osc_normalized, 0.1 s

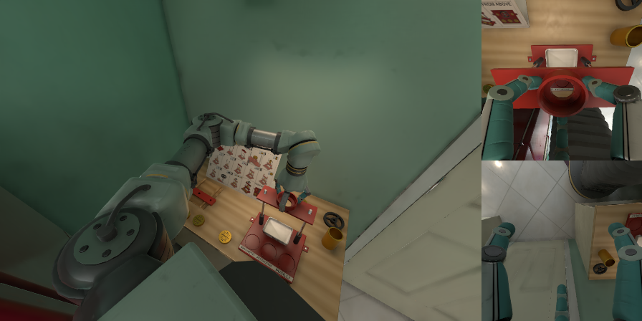R 400 -289 338, 0 0 -100, 37 93 0, 142, tips 0 -82 147, 71 41 147, -71 41 147. L 466 187 257, 0 0 -100, 66 -75 0, 66, tips 0 42 146, 35 -20 146, -36 -20 146. Base. Head 44 39. Camera 89 58 744, 56 53 -64, 69 -72 0

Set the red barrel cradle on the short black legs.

[0.000, 0.000, 0.000, 0.000, 0.000, 0.000, -1.00, 0.000, 0.000, 0.000, 0.000, 0.000, 0.000, 0.000, 0.000, 0.000, 0.000, 0.007, -0.090, 0.000, 0.000, 0.000, 0.27, 0.000, 0.000, 0.000, 0.000, 0.000, 0.000, 0.000, 0.000, 0.000, 0.000, 0.000, 0.000, 0.000, 0.000]
